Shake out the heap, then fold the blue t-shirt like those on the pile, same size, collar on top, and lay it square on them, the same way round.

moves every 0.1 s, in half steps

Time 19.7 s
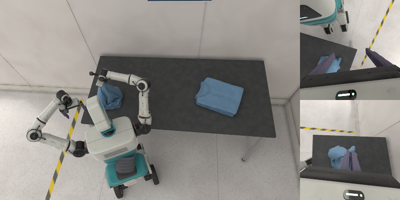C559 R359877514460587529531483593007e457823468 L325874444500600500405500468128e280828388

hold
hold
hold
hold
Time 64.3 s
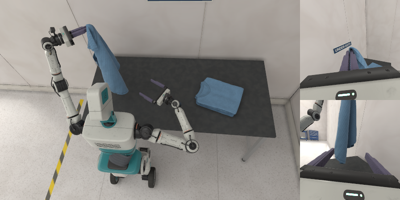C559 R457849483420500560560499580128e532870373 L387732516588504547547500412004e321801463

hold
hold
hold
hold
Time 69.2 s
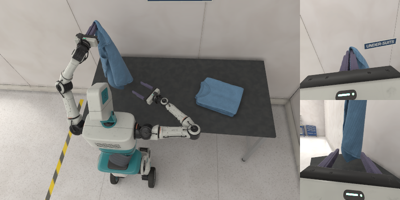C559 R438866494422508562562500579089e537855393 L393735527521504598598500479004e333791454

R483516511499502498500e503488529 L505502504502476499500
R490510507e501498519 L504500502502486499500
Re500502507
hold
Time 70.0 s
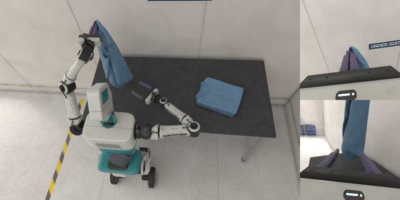C559 R436868495422509562563500578089e537854396 L394735527512504599599500488004e339790451

hold
hold
hold
hold
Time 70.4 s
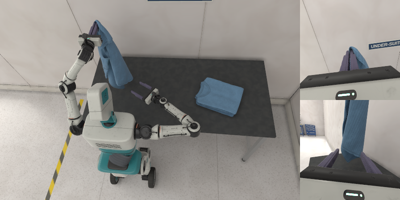C559 R436868495422509562562500578089e537854396 L394735527512504599599500488004e339790452

hold
hold
hold
hold
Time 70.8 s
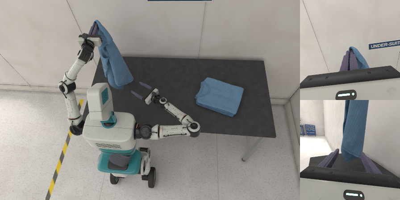C559 R436868495422509562562500578089e537854396 L394735527512504599599500488004e339790452

hold
hold
hold
hold
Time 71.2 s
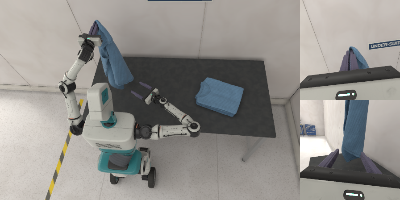C559 R436868495422509562562500578089e537854396 L394735527512504599599500488004e339790452

hold
hold
hold
hold
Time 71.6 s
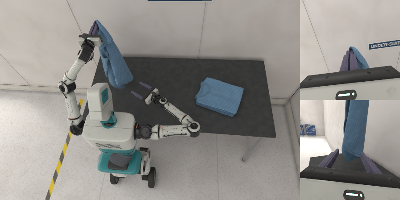C559 R436868495422509562562500578089e537854396 L394735527512504599599500488004e339790452

hold
hold
hold
hold
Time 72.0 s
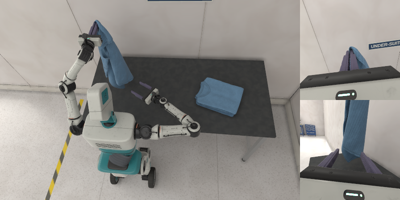C559 R436868495422509562562500578089e537854396 L394735527512504599599500488004e339790452

hold
hold
hold
hold
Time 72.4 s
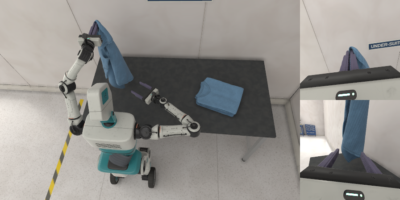C559 R436868495422509562562500578089e537854396 L394735527512504599599500488004e339790452

hold
hold
hold
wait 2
R485478503499500498495
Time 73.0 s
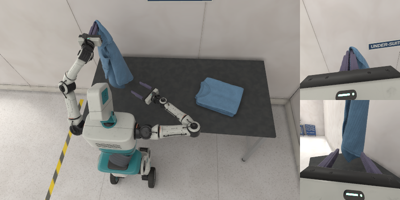C559 R436868495422509562562500578089e537854396 L394735527512504599599500488004e339790452

R473454506498500497500e497462528
R465444509498502497490
R462440508496502498500
R459436508495502496495
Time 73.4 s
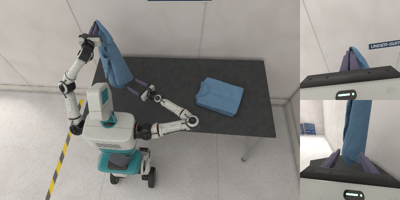C559 R429856497423512562563500578079e535840403 L394735527512504599599500488004e339790452

R458440509497504495500
R457444507497504495495
R456450506498502497500
R454454507499504498497
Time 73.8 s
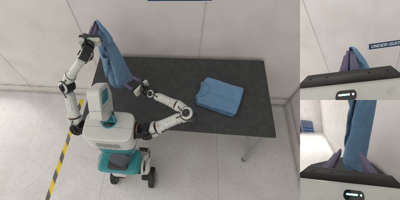C559 R419844499425517564565500576070e526818408 L394735527512504599599500488004e339790452

R453458505499508498500
R452460503500510500496
R452462503501512502500
R453464502501512502496e435436500
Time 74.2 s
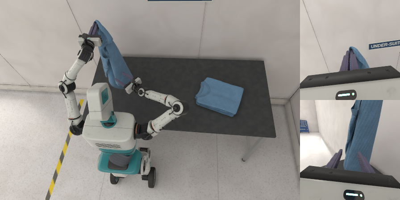C559 R408835500430518569570500571063e513801410 L394735527512504599599500488004e339790452

R452468501500512500500e436446502
R450472500500512500497e438454505
R448476498502512499500e438460508
R457482497502510499500e450472507
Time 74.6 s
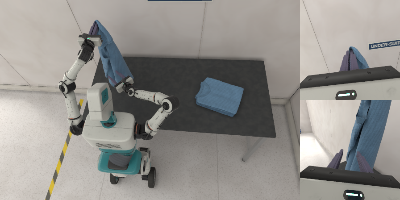C559 R397829500437518575577500564056e499790411 L394735527512504599599500488004e339790452

R477492498500506500500e474488505
R494498499e495498503
Re504502502
hold
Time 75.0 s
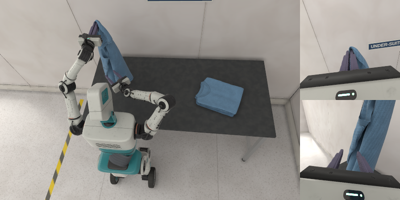C559 R394827500439518577579500562056e495788411 L394735527512504599599500488004e339790452

hold
hold
hold
hold
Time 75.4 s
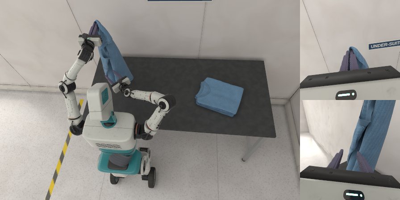C559 R394827500439518577578500562056e495788411 L394735527512504599599500488004e339790452

hold
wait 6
R492502520
R483504540e495512554
R481506547e498520566
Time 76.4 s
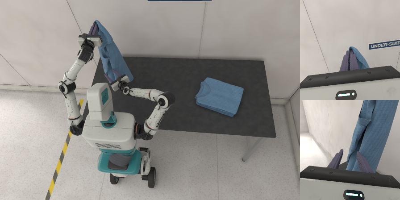C559 R392828506439518577578500562056e494789417 L394735527512504599599500488004e339790452

R482504545501500502500e496520558
R483504540e489514548
R480504535e486512540
R481504532503496501500e491516540
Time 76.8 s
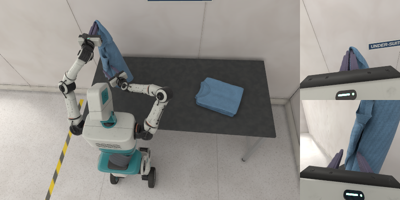C559 R387829514438517577578500563056e492793428 L394735527512504599599500488004e339790452

R481506532503494501500
R481504529502492503500
R482504527502492503500
R482504524502492503500
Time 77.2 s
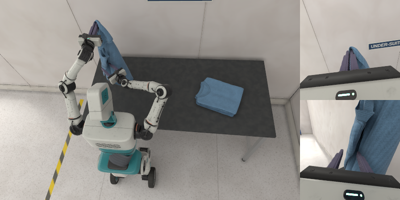C559 R383830521434515573574500567056e491797437 L394735527512504599599500488004e339790452

R482504519504492502500
R490504514
hold
hold
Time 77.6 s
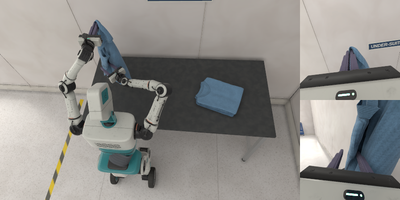C559 R381831523432513572572500569056e491801441 L394735527512504599599500488004e339790452

R501498497
hold
hold
hold
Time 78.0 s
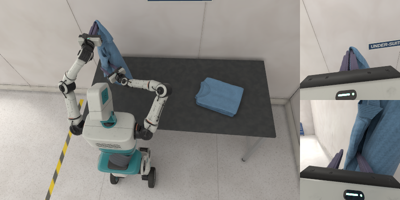C559 R381831523432513572573500569056e492801441 L394735527512504599599500488004e339790452

hold
hold
hold
hold
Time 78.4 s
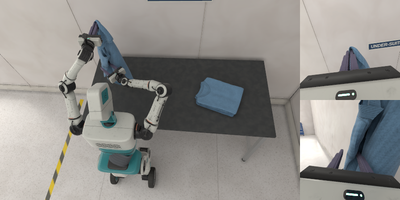C559 R381831523432513572573500569056e492801441 L394735527512504599599500488004e339790452

hold
hold
hold
hold
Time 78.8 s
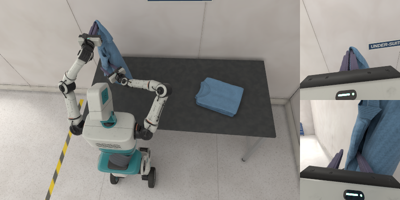C559 R381831523432513572573500569056e492801441 L394735527512504599599500488004e339790452

hold
hold
hold
hold
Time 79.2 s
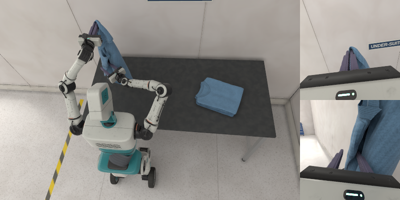C559 R381831523432513572573500569056e492801441 L394735527512504599599500488004e339790452

hold
hold
hold
hold
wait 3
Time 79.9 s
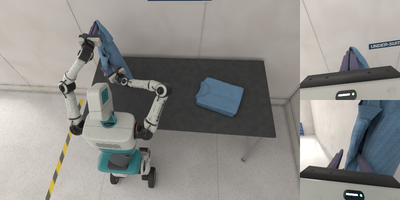C559 R381831523432513572573500569056e492801441 L394735527512504599599500488004e339790452

hold
hold
hold
hold
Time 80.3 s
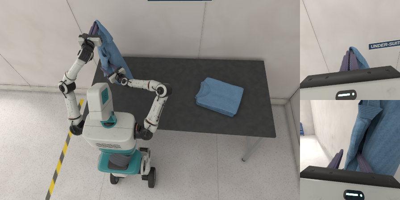C559 R381831523432513572573500569056e492801441 L394735527512504599599500488004e339790452

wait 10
R500500500500500500489
R500500500500500500478
hold
R500500500500500500478
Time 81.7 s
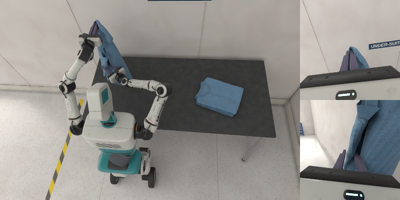C559 R381831523432513572573500569024e492801441 L394735527512504599599500488004e339790452

hold
R500498500499500498490
hold
R499500498498500501494
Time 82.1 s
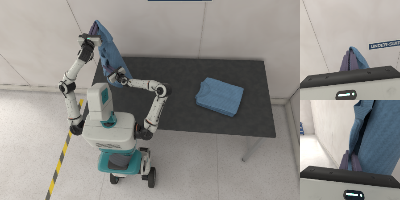C559 R381830523432514572573500569004e491800440 L394735527512504599599500488004e339790452

R500502500498500501494
hold
hold
hold
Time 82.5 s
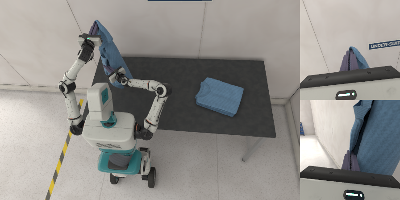C559 R381831523432514572572501569003e491800441 L394735527512504599599500488004e339790452

hold
hold
hold
hold
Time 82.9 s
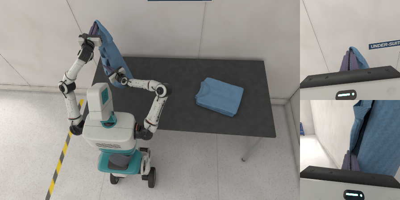C559 R381831523432514572572500569003e491800441 L394735527512504599599500488004e339790452

hold
hold
hold
hold
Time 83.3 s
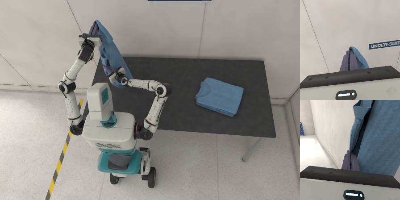C559 R381831523432514572572500569003e491800441 L394735527512504599599500488004e339790452

hold
hold
hold
hold
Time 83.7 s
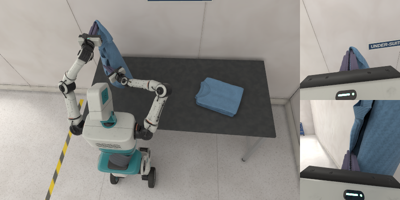C559 R381831523432514572572500569003e491800441 L394735527512504599599500488004e339790452

hold
hold
hold
hold
